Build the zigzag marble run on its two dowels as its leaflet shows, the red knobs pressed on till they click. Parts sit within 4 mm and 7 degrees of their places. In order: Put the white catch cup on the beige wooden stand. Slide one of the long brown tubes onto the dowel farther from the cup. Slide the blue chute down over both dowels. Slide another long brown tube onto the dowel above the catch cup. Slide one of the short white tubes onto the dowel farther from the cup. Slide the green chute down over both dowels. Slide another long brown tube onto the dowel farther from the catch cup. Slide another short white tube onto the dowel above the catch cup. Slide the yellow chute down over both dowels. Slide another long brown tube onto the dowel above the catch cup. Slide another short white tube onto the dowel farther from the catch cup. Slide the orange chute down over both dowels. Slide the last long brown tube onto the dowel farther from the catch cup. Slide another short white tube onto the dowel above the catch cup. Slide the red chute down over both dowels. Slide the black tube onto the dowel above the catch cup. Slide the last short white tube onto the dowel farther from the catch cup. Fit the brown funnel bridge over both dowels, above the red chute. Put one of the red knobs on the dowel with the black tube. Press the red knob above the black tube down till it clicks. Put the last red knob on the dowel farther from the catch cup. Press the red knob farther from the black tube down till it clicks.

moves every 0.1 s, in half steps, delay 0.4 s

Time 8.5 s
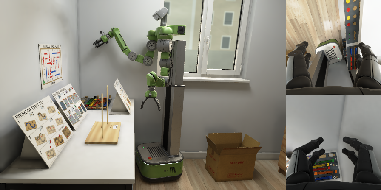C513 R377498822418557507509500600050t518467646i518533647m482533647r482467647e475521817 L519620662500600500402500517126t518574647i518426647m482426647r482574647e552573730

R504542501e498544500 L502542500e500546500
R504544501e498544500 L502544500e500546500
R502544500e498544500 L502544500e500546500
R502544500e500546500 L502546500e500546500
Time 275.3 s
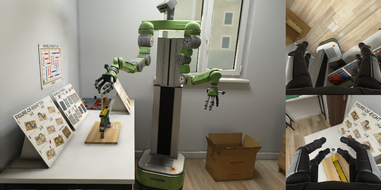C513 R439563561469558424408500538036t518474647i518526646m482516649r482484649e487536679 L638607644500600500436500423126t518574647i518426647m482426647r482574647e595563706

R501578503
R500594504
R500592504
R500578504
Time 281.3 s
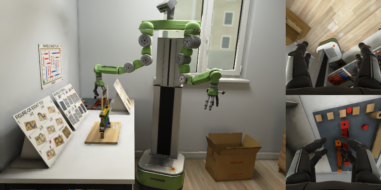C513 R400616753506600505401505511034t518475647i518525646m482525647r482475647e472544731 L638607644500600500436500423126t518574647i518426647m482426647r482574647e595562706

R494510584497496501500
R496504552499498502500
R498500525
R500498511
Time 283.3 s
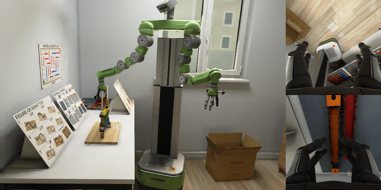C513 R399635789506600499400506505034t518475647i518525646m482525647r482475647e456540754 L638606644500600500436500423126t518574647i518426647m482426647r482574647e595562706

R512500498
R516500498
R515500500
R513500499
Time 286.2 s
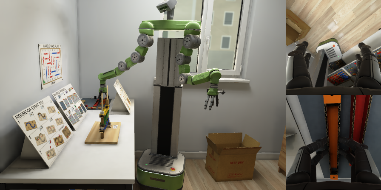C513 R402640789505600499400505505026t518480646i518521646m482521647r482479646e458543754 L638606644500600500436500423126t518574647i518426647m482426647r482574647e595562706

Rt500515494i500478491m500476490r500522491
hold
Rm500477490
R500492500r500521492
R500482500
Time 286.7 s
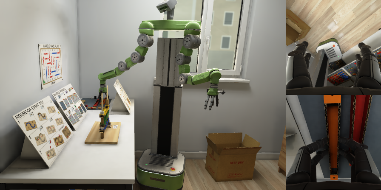C513 R402640789505600499400505505024t518481646i518520646m482520646r482480646e458543754 L638606644500600500436500423126t518574647i518426647m482426647r482574647e595562706

R500468496500498500500
R501454487500494500500
R498446469500486500500e525510471
R494448446500476500500e524514462
R488454428500470500500 Le501502498
R486456419498466499500
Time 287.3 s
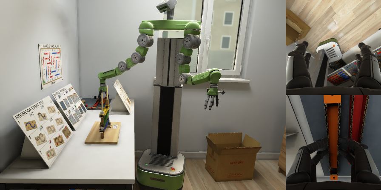C513 R402637788505600499400505504024t518481646i518520646m482520646r482480646e459543753 L638606644500600500436500423126t518574647i518426647m482426647r482574647e595562706

R487458415498462499500
R487454415498462499500
R490454414498462499500
R490452414496462498500
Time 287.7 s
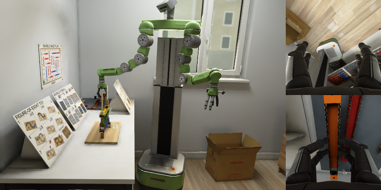C513 R400626779505600500401505489024t518481646i518520646m482520646r482480646e465545745 L638606644500600500436500423126t518574647i518426647m482426647r482574647e595562706

R493452417497462497500
R493452417499462497500
R494452415498462499500
R496452416498462499500
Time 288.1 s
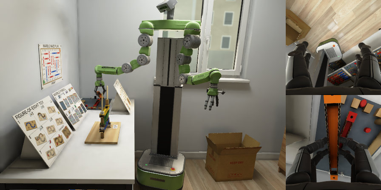C513 R398617761504600501407504463024t518481646i518520646m482520646r482480646e468546737 L638606644500600500436500423126t518574647i518426647m482426647r482574647e595563706

R498452419499462497500
R501452418499462497500
R503454419496462498500
R503454419496462498500
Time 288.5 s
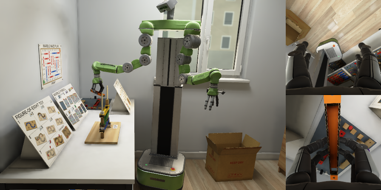C513 R396607743505600502421505439024t518481646i518520646m482520646r482480646e469544730 L638607644500600500436500423126t518574647i518426647m482426647r482574647e595563706

R505454420499462497500
R507456419499462497500
R508456421498462499500
R510458422498462499500
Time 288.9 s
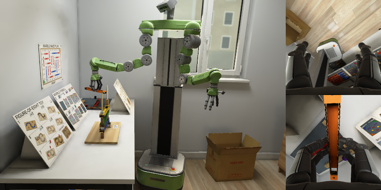C513 R396597726504600503441505420024t518481646i518520646m482520646r482480646e470540724 L638607644500600500436500423126t518574647i518426647m482426647r482574647e595563706

R512460423499462497500
R514462424499464497500
R517462423498464499500e497486471
R519464423498462499500e499488471
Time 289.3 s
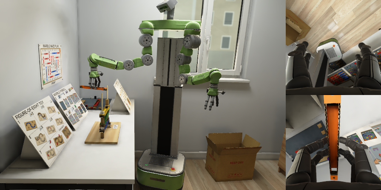C513 R397588709504600504465505406024t518481646i518520646m482520646r482480646e469537719 L638607644500600500436500423126t518574647i518426647m482426647r482574647e595563706

R520464426500462500500e498484469
R522466425500464500500e500476470
R522470425499464497500e500472470 Le499498502
R524470426499462497500e500466470 Le500502500
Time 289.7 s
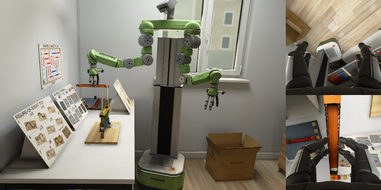C513 R399580693504600505492505400024t518481646i518520646m482520646r482480646e469533713 L638607644500600500436500423126t518574647i518426647m482426647r482574647e595563706

R526472426498462499500e502472468
R526474426498464499500e502474468 Le500502500
R528474427498464499500e501472466 Le500504500
R530476428500462500500e504476465
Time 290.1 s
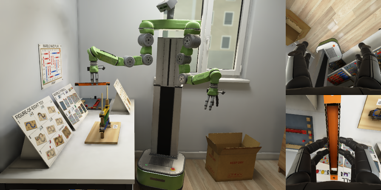C513 R403573677503600506519506402024t518481646i518520646m482520646r482480646e469528706 L638607644500600500436500423126t518574647i518426647m482426647r482574647e595562706

R530478426500462500500
R530478426500462500500
R532480427498464499500
R532482427498464499500
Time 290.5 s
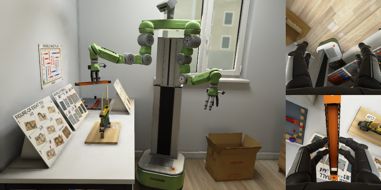C513 R408568661502600507545505411024t518481646i518520646m482520646r482480646e469522699 L638607644500600500436500423126t518574647i518426647m482426647r482574647e595563706

R534484428498462499500e503478460 Le500502500
R533486429500462500500e504482458
R535486430500464500500
R536488428500464500500
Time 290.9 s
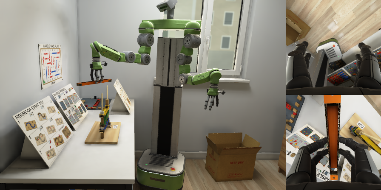C513 R415564645500600507568505427024t518481646i518520646m482520646r482480646e470519691 L638607644500600500436500423126t518574647i518426647m482426647r482574647e595563706

R536488428498462499500
R536488428498462499500
R538490429498464499500
R538492429499464502500
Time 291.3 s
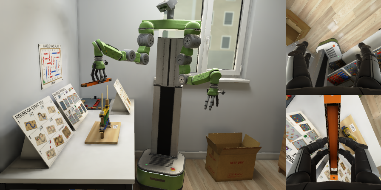C513 R421561629499600508585505448024t518481646i518520646m482520646r482480646e471515682 L638607644500600500436500423126t518574647i518426647m482426647r482574647e595563705

R537494431499464502500
R535494435498464499500
R531494446498470499500
R521496463497480501500
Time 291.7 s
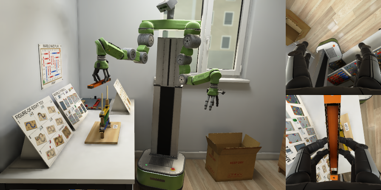C513 R429559613497600508596505473024t518481646i518520646m482520646r482480646e472512672 L638607644500600500436500423126t518574647i518426647m482426647r482574647e595563706

R512496481497490501500
R505498493
R502498501498498499500
R501498503
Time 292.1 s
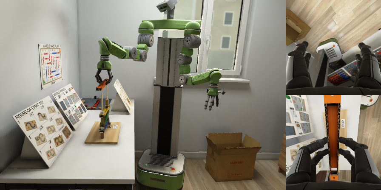C513 R436558599496600507600504498024t518481646i518520646m482520646r482480646e474509662 L638607644500600500436500423126t518574647i518426647m482426647r482574647e595563706

hold
hold
hold
hold
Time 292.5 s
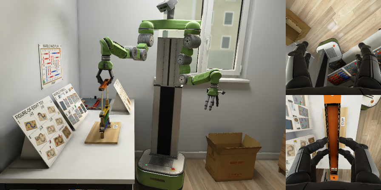C513 R438558596495600506600505503024t518481646i518520646m482520646r482480646e474509661 L638607644500600500436500423126t518574647i518426647m482426647r482574647e595563706

hold
R500498506
hold
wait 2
R503500503
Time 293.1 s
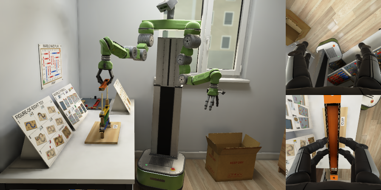C513 R437558596495600506600505503024t518481646i518520646m482520646r482480646e474509661 L638607644500600500436500423126t518574647i518426647m482426647r482574647e595563706

R503504503502500501500
R504506502
R502508501502498501500
R502508501
R501508503
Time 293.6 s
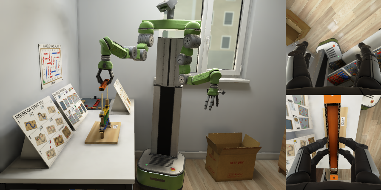C513 R437558596495600506600505503024t518481646i518520646m482520646r482480646e474509661 L638607644500600500436500423126t518574647i518426647m482426647r482574647e595563706

R500508504501500503500
R500508504
R501508503500500500500
R501510503
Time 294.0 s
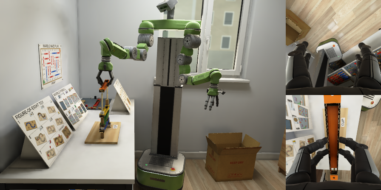C513 R438560596495600507600505504024t518481646i518520646m482520646r482480646e474509660 L638607644500600500436500423126t518574647i518426647m482426647r482574647e595563706

R501508503
R501508503
R501510503
R502512501
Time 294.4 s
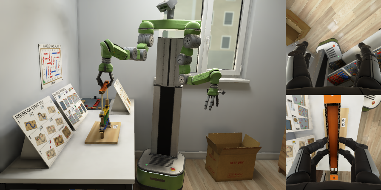C513 R438562596494600508600506504024t518481646i518520646m482520646r482480646e475511660 L638607644500600500436500423126t518574647i518426647m482426647r482574647e595563706

R502512501
R502508501
R501506503
R502506501
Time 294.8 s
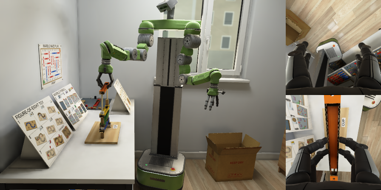C513 R437564596494600507600505504024t518480646i518520646m482520646r482480646e475512661 L638607644500600500436500423126t518574647i518426647m482426647r482574647e595563706

R502506501
hold
hold
Rt500516493i500478491m500476490r500522491
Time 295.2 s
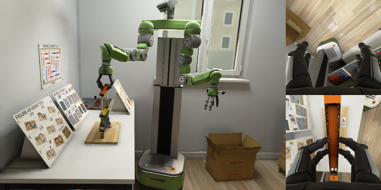C513 R438567596494600508600505504024t518480646i518520646m482520646r482480646e475513661 L638607644500600500436500423126t518574647i518426647m482426647r482574647e595563706

hold
R501504503
R501514503
R501534503t500517493i500476490m500475489r500524490
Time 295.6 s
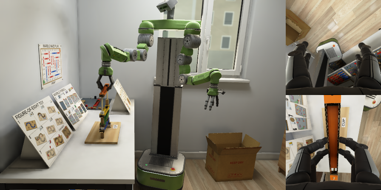C513 R438568596494600508600505504024t518481646i518520646m482520646r482480646e475514661 L638607644500600500436500423126t518574647i518426647m482426647r482574647e595563706

R500554500m500474489
R500568500
R500572500
R501564503497500501500
R502550501
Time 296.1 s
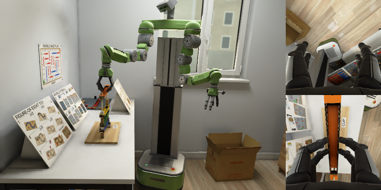C513 R438571596494600508600505504024t518481646i518520646m482520646r482480646e475515661 L638607644500600500436500423126t518574647i518426647m482426647r482574647e595563706

R502532501
R502516501
R500506500
hold
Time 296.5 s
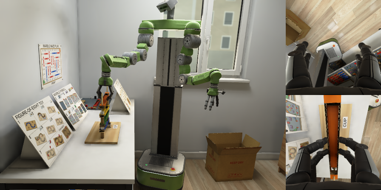C513 R437586596495600508600505504024t518481646i518520646m482520646r482480646e475521661 L638607644500600500436500423126t518574647i518426647m482426647r482574647e595563706

hold
hold
Rt500489500i500510500m500511500r500489500
Rt500484499i500511499m500510499r500490499
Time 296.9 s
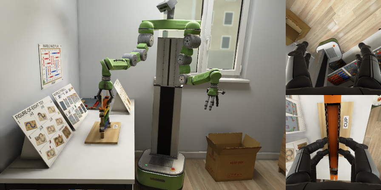C513 R437591596494600507600506504024t518481646i518520646m482520646r482480646e475523661 L638607644500600500436500423126t518574647i518426647m482426647r482574647e595563706

Rt500481499i500511499m500510499r500490499
Rt500493500i500507500m500508500r500492500
Rt500504501i500500501m500501501r500499501
R502498505t500508501i500497501m500498501
Rt500506501i500497501r500503501
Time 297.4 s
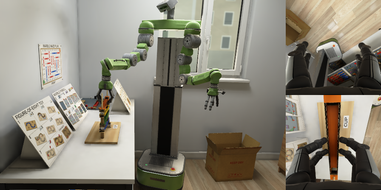C513 R437591596494600507600506504036t518473645i518525645m482525646r482475645e475523661 L638607644500600500436500423126t518574647i518426647m482426647r482574647e595563705

Rt500503501i500498501
hold
hold
hold
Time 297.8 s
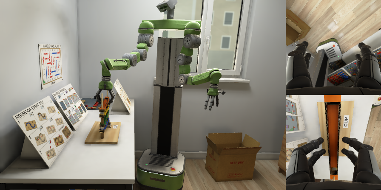C513 R437591596494600507600506504045t518469646i518530646m482530646r482470646e475523661 L638607644500600500436500423126t518574647i518426647m482426647r482574647e595563706

R500488504t500502500i500498500m500498500r500502500
R497478507500504500500t500504499i500495499m500496499r500504499
R487466521501516498500t500510497i500486496m500487497r500513497
R475462540503532499500t500502500i500497500m500498500r500502500
R458464561505552498500t500497501i500503501m500503501r500497501e476494522
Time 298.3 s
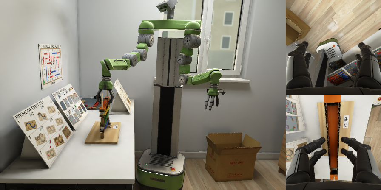C513 R437591596494600507600506504040t518472647i518528647m482528646r482472646e475523661 L638607644500600500436500423126t518574647i518426647m482426647r482574647e595563706

R445472581508570497500i500507502m500506502r500494502e464488529 Le501502498
R439480592509580495500e460482535 Le501504498
R438486598509584493500
R439492600509584493500
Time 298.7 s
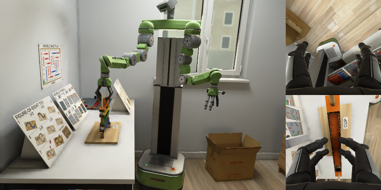C513 R435585600495600508600505492024t518479645i518519645m482520645r482480645e474522663 L638607644500600500436500423126t518574647i518426647m482426647r482574647e595563706

R443498602507584492500
R447504604506584492500e460494555
R449508604505584489500e461506558
R451512603503584488500
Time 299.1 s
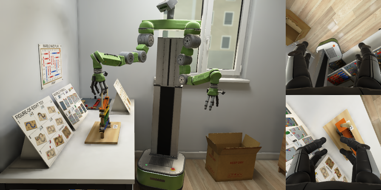C513 R423581618505599513581504442036t518474646i518526646m482526647r482474647e466520671 L638607644500600500436500423126t518574647i518426647m482426647r482574647e595564705

R453514604502582490500e471514566
R452518606499582491500e476518570
R454522607497582490500
R456522607497582490500
